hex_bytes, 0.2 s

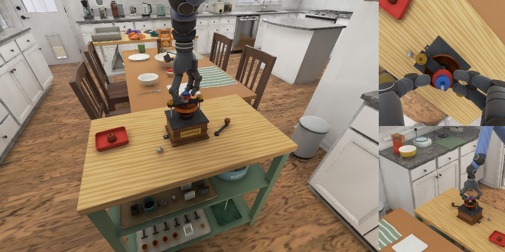R -16 337 618, 0 100 -1, 53 0 85, 45, tips 0 -35 159, 15 33 160, -15 33 160. Base. Head -3 38. Camera 526, 0 62 79, 100 0 0

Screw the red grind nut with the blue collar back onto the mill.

80E7FC8088018007ECB4F800800800800800800800800800800800800800800
